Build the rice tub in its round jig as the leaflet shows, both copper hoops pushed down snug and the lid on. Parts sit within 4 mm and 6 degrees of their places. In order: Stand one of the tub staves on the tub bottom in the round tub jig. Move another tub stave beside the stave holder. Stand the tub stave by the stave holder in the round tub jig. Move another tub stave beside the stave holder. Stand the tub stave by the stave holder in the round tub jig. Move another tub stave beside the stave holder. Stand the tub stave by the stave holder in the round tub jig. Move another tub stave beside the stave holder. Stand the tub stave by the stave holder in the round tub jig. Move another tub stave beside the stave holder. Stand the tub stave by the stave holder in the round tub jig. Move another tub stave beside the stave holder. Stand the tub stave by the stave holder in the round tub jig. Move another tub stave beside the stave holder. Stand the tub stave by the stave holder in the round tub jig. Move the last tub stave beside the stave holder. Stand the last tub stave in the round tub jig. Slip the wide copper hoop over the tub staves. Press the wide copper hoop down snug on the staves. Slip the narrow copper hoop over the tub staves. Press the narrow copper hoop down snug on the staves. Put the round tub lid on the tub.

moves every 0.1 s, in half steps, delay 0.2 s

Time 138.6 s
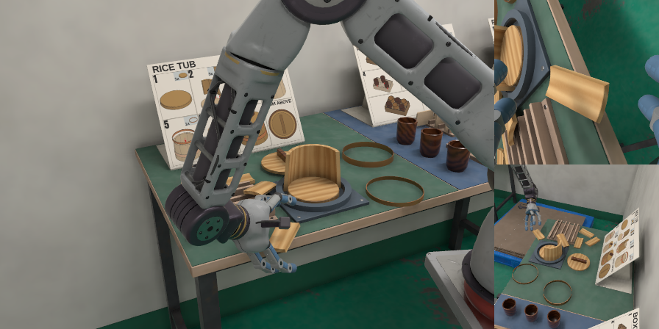C526 R510629431554554564495578438110t518437647i518563647m482563646r482437646e521509391

R502538478567476493500
R502536483551480493500
R501530488534486495500
R501518493517494498500
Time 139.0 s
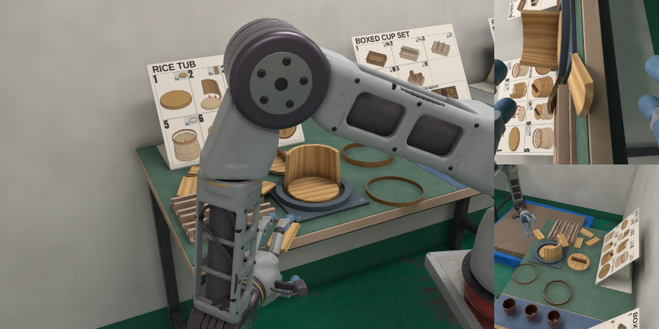C526 R510636427541511591507599485110t518437647i518563647m482563646r482437646e505533373

hold
hold
hold
R502500508502500504500t500504500i500498499m500496500r500504500
R506502515504500507500t500508500i500494499m500493500r500508500
